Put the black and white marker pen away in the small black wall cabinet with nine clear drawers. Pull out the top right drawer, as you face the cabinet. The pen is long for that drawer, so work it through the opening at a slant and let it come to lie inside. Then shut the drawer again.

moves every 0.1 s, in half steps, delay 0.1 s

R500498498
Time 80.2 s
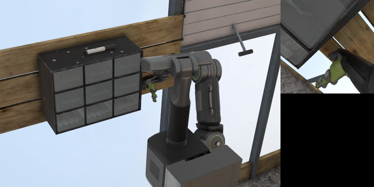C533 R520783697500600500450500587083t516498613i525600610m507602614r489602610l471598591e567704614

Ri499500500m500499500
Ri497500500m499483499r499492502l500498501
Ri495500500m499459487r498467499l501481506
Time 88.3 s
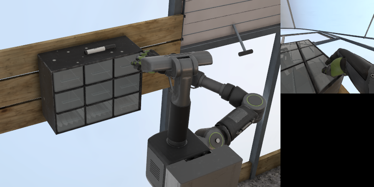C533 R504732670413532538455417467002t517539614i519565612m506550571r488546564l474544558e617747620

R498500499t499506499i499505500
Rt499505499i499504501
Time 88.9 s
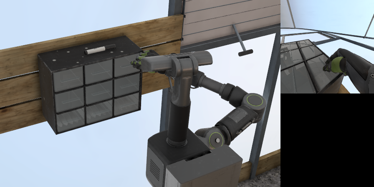C533 R504732671413532538455417468000t517547612i519565613m506550568r488546562l474544557e617747620

R497496497502500500500t502519492i502484496m500500497r500500498l501500498
Rt502519491r500500498
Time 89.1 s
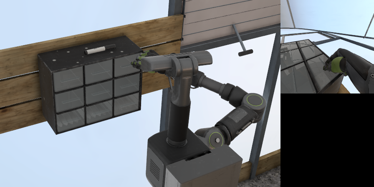C533 R504732671413532538455417467000t517546613i519564613m506550567r488546561l475544556e617747620

R499496494m500500497r500500498l500500498
R500498492t502520491i502486496r500500498l500500498
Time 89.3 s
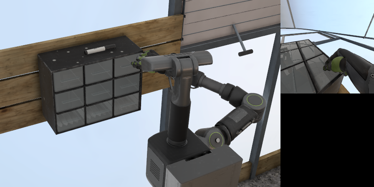C533 R504732671413532538455417467000t517546613i519564612m506550565r488546559l475544555e617747620

R506498482
R513498470m500500498r500500498l500500498
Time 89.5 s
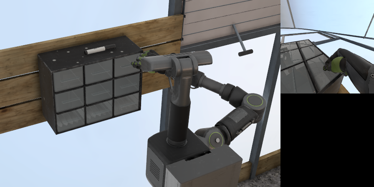C533 R504732670413532539455417467000t517546613i519563612m506550564r488546559l475544554e618748620

R520498458
R527498450
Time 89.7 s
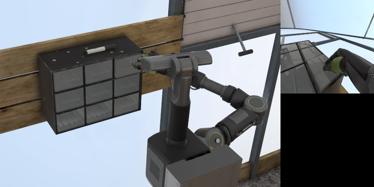C533 R506732667413532539455417467000t517546613i519563612m506550563r488546558l475544553e620752617

R529498443m500500498r500501498
R532498438
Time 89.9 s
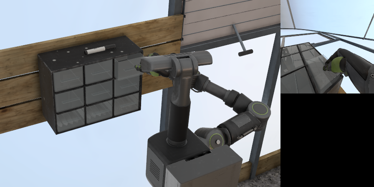C533 R509732661413532539455417467000t517545613i519563612m506550562r488546557l475544552e623759613

R532500438
R530500441
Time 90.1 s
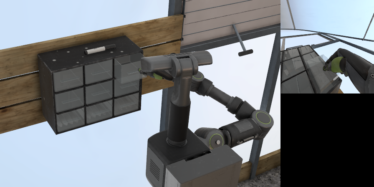C533 R514732653413531539455417467000t517545613i519563612m506550561r488547556l475544552e625765609

R526500448
R522500457
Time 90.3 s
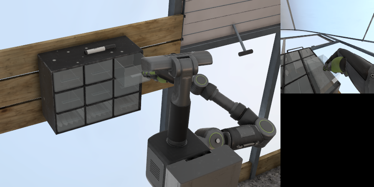C533 R517732648413531539455417467000t517545613i519563612m506550561r488547556l475544552e627769604

R514500472e510508473
R506500482
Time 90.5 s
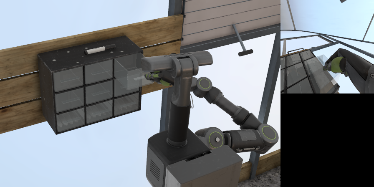C533 R519732645413531539455417467000t517546613i519563612m506550561r488547556l475544552e628770600

R501500489
hold
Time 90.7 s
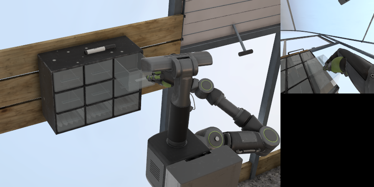C533 R519732644413532539455417467000t517546613i519563612m506550561r488547556l475544552e628771599

hold
hold
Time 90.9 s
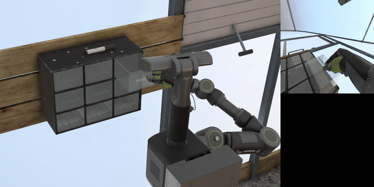C533 R519732643413532539455417467000t517546613i519563612m506550561r488547556l475544552e628771599

R498498499t501511496i501494499
Rt500499500i500501500
R498496499
R499496496t500499500i500501500
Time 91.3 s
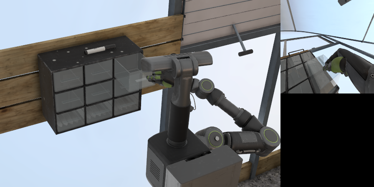C533 R519732643413532538455417467000t517543613i519563612m506550561r488547556l475544552e628770600

R501496496500500498500t500499499i500503500
R506496490499500496500t500499500i500504501
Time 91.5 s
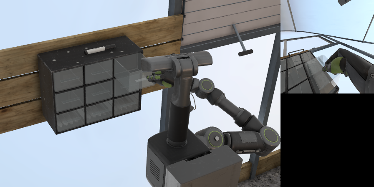C533 R519731643413532538455417467000t517542613i519563612m506550561r488547556l475544552e628770599

R510496483499502494500t499490500i498510501m500500504r500499503l500500501
R513496478498502492500t499486499i498510501m500499506l499501503
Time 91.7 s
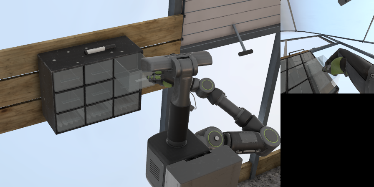C533 R520731642414534538453418468000t517541613i519565613m506550561r488547556l475544552e629770598

R512496481500502492500t499489499i499505500m500499506l500500503
R507498488t500495500m500500502r500500505
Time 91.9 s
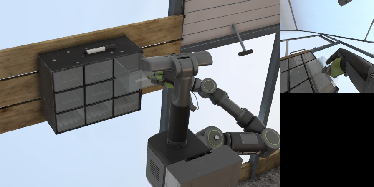C533 R522731640416537539450419469013t516531613i518572613m506549566r488546558l474545554e630770596

R500500494500500498500i500499500m500500502l500499503
Rm500500502r500500504l500499503
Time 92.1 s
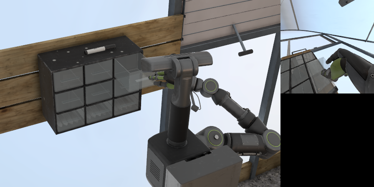C533 R523731639416537539450420469015t516529613i518571613m506549567r488546562l474544555e630770595

hold
Rm500500502l500500501
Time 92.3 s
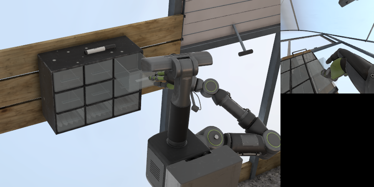C533 R523731639416537539450420469014t516530613i518571613m506549569r488546563l474543558e630770595

R498498499m500501502
R498488499e500488500
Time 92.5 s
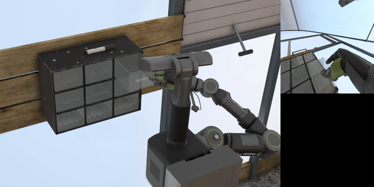C533 R523731639416537539450420469014t516530613i518571613m506549570r488546563l474543558e630770595

R498472500e500472500
R498458499e500460500
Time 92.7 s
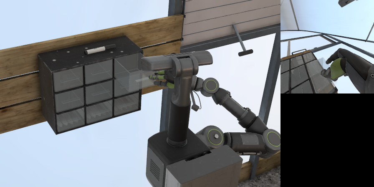C533 R523727639416537539450419469015t516530613i518571613m506550570r488546563l474544558e630767595

R498450499e500454502
R498452499e500456502
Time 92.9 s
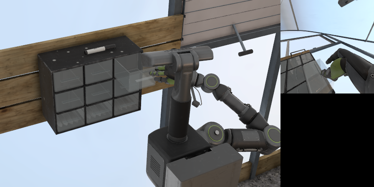C533 R523722639416537539450420469015t516530613i518571613m506550571r488546563l474544558e630762595

R498458499e500460500
R498472499e499468496
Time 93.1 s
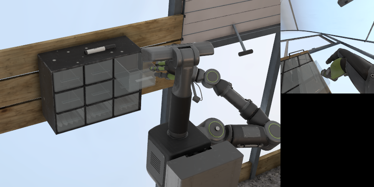C533 R523718639416538539449420469015t516530613i518571613m506550571r488546563l474544558e630758595

Re499484494
hold
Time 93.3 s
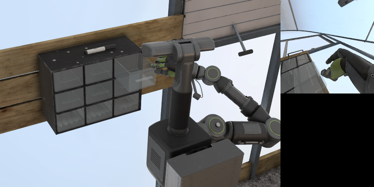C533 R523717639416537539450420469015t516530613i518571613m506550571r488546563l474544558e630756595

hold
hold
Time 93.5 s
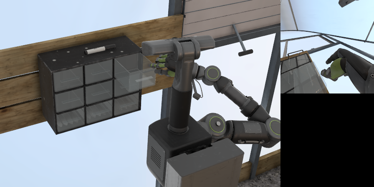C533 R523717639416537539450420469015t516530613i518571613m506550571r488546563l474544558e630756594

hold
R494496501497504497500t500496500i500504500
R490492502492508494500t500493500i499507500
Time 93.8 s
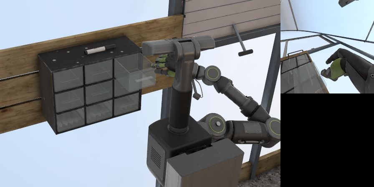C533 R523717639416538539449420469015t516529613i518571613m506550571r488546563l474544558e630755595

R485486506485514489500
R480482509480520486500
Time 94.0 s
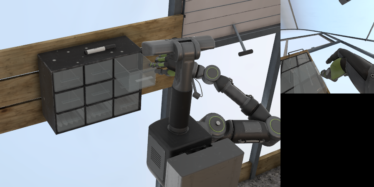C533 R522716640420543541444420476022t516524613i517576613m506550571r488546563l474544558e631751595

R475478508478524485500t500498500
R473476507476524485500
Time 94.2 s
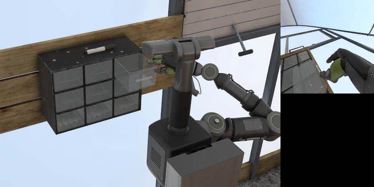C533 R520715641425549543440422485024t516523613i517577613m506550571r488546563l474544558e631744597

R473474509476524485500
R472476513476526485500e469478574
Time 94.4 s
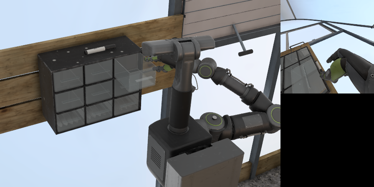C533 R518712642431557545435424497025t516523613i517577613m506550571r488546563l474544558e629739601

R469478518474528488500
R462478522474528488500
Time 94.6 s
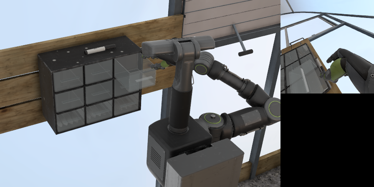C533 R514710644440567545431429514025t516522613i517577613m506550571r488546563l474544558e625737611

R453484526476526485500e422468592
R443488529475526484500
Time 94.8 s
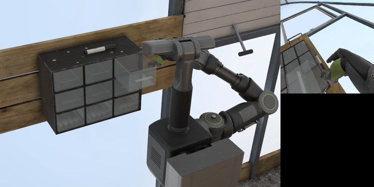C533 R512708646446572544430433523025t516522613i517577613m506550571r488546563l474544558e617735621

R440490532475526484500
R442492531475526484500
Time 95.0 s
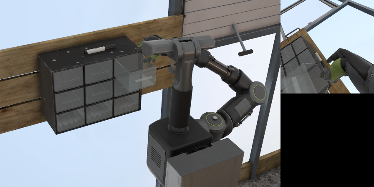C533 R504707650456580540429442539025t516522613i517577613m506550571r488546563l474544558e607730629

R442492531477526483500
R442492531477526483500
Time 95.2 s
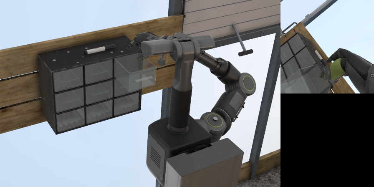C533 R500707653462585538430448548025t516522613i517577613m506550571r488546563l474544558e597725633

R442494531477524483500
R440496532475524484500
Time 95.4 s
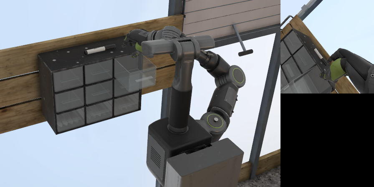C533 R493706657473591531432459561025t516522613i517577613m506550571r488546563l474544558e587720635

R437500535478524485500e405464501
R435504537480522486500e404470495
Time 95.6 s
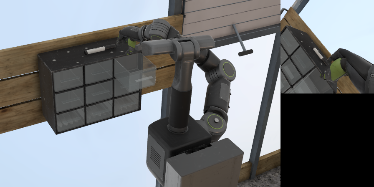C533 R488706660478594526435466568025t516522613i517577613m506550571r488546563l474544558e577716635

R433508537480520486500e403472485
R435506537480520486500e401470473
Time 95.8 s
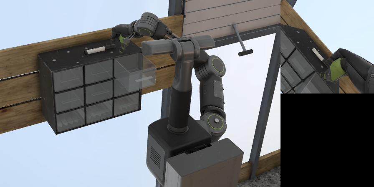C533 R480707665486597518440477577025t516522613i517577613m506550571r488546563l474544558e567713634

R438506534483520488500e401474465
R442506533485518489500e398478454
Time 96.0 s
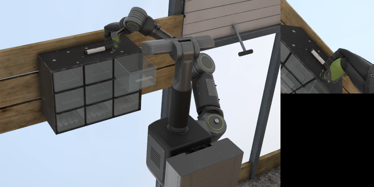C533 R475707668491599513444484581025t516522613i517577613m506550571r488546563l474544558e556710630

R456504523490512492500e414484454
R473502515495508495500e439488462
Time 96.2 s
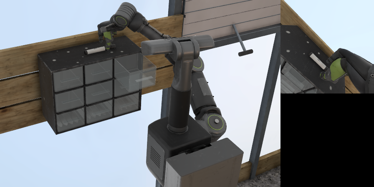C533 R470708672495600508449491585025t516522613i517577613m506550571r488546563l474544558e546708625

R489498505498504499500e467494477
R500496500500502500500e490498492
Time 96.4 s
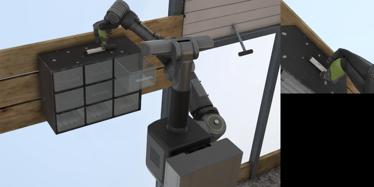C533 R467709673497600505451494587025t516522613i517577613m506550571r488546563l474544558e542708622

hold
R502498500502500500500
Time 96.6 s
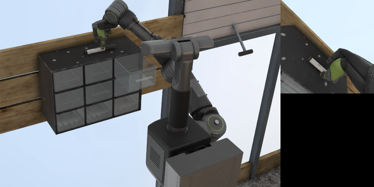C533 R467708673497600505451494587025t516522613i517577613m506550571r488546563l474544558e542708622

R499500496t500504500i500497500
R492504492498500499500t500506500i501495500
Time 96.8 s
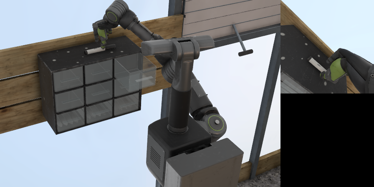C533 R467709673497600506451493587024t516523613i517577613m506550571r488546563l474544558e542708622

R487512489495500497500i501495500
R482520486493500496500t500505500i501495500
